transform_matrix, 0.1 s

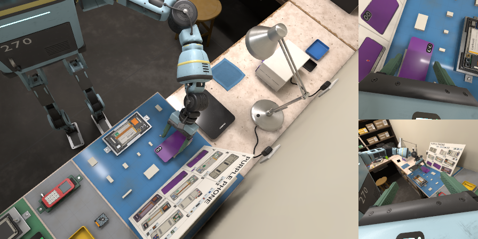R 376 -241 396, 29 92 -27, 95 -31 -2, 110. L 584 300 44, 25 -53 -81, -94 -32 -9, 83. Base. Camera 810 57 1027, -28 29 -91, 50 86 12
right matrix: 0.102 0.950 0.294 0.376 0.253 -0.311 0.916 -0.241 0.962 -0.020 -0.272 0.396; gripper: 0.110
left matrix: 0.208 -0.944 0.254 0.584 -0.786 -0.316 -0.531 0.300 0.582 -0.090 -0.808 0.044; gripper: 0.083
base: 0.000 0.000 0.000

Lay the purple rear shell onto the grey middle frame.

right matrix: 0.102 0.950 0.294 0.376 0.252 -0.311 0.916 -0.241 0.962 -0.020 -0.272 0.396
left matrix: 0.141 -0.963 0.229 0.585 -0.803 -0.247 -0.542 0.303 0.579 -0.108 -0.808 0.039
